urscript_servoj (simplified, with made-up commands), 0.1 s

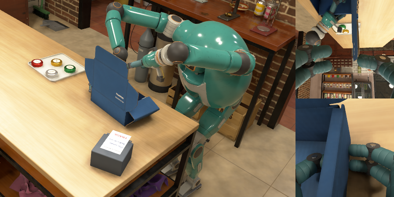R joints 122 67 -99 109 -136 45 -2, 657 -115 813, 69 23 -69, 20 -97 -13, 11, tips 0 -16 129, 12 12 130, -12 12 130. L joints 140 60 -96 48 -20 83 18, 649 113 1093, 0 -80 -60, 100 -3 4, 32, tips 0 25 130, 12 -24 131, -12 -24 131. Torso joints 329. Base. Camera 1459 979 1716, -61 -58 -54, -75 64 15
right: servoj([2.1244, 1.1633, -1.7345, 1.9102, -2.3657, 0.7925, -0.0412])
right: rq_move(233)
right: set_thumb([0.000, -0.016, 0.129])
right: set_index([0.012, 0.012, 0.130])
right: set_middle([-0.012, 0.012, 0.130])
left: servoj([2.4486, 1.0462, -1.6686, 0.8432, -0.3423, 1.4511, 0.3090])
left: rq_move(190)
left: set_thumb([0.000, 0.025, 0.130])
left: set_index([0.012, -0.024, 0.131])
left: set_middle([-0.012, -0.024, 0.131])
set_torso([0.329])
set_base([0.000, 0.000, 0.0000])

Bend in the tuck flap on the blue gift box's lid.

right: servoj([2.0864, 1.1633, -1.7293, 1.9177, -2.4560, 0.7898, 0.0045])
right: rq_move(235)
right: set_index([0.012, 0.011, 0.130])
left: servoj([2.4050, 0.9195, -1.6504, 0.5892, -0.2954, 1.5396, 0.3395])
left: rq_move(191)
left: set_index([0.012, -0.025, 0.130])
left: set_middle([-0.012, -0.025, 0.131])
set_base([0.000, 0.000, 0.0001])
